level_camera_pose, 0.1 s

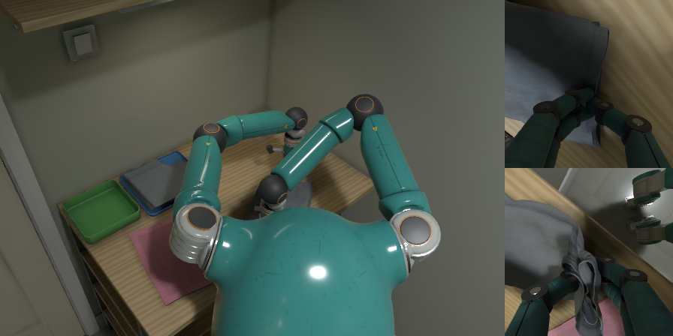R 90 961 773, 4 98 20, -15 21 -97, 0, tips 0 -10 145, 12 4 147, -12 5 147. L 163 988 1028, -1 99 -14, 14 14 98, 0, tips 0 5 145, 12 -2 147, -12 1 145. Base. Camera 1820, 3 67 74, 100 -4 0
R523740443504598520485521403000t500500500i500500500m500500500 L541747507499599486514514598000t500500500i500500500m500500500 B500500500

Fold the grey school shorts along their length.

R523740443504598520484521403000t500525485i500480489m500480489 L541745506498599486514514598000t500485492i500514493m500509495
